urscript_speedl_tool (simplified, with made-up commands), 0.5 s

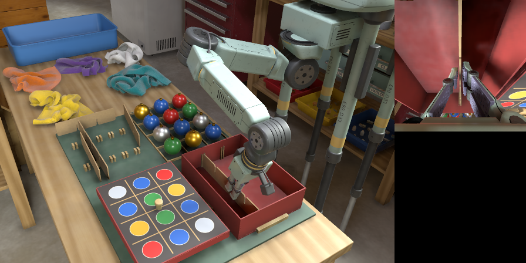R 118 696 728, -19 93 31, -85 0 -52, 9. Base. Camera 751, 1 58 82, 100 -2 0

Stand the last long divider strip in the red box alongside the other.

speedl(in_tool([-0.026, 0.002, -0.063, 0.00, 0.07, 0.00]), a=5)
rq_move(221)
set_base([0.000, 0.000, 0.000])
